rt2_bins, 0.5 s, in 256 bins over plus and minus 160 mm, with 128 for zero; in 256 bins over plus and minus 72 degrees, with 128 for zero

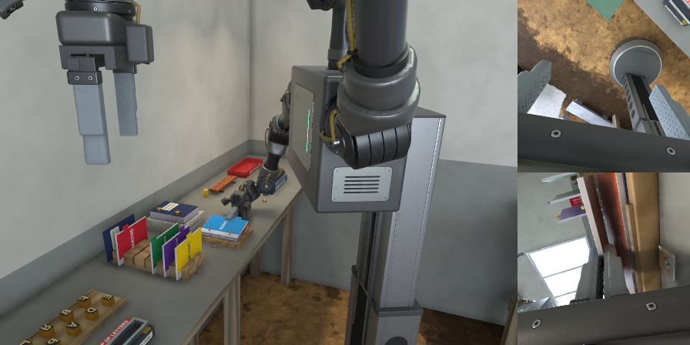R 299 -448 51, 42 89 -19, -8 -17 -98, 4. L 426 444 573, 0 0 -100, 0 -100 0, 110. Base. Camera 307 857 668, -8 -95 -31, -100 8 2

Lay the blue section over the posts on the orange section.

0 128 128 128 128 128 128 211 128 128 128 128 128 128 0 128 128 128
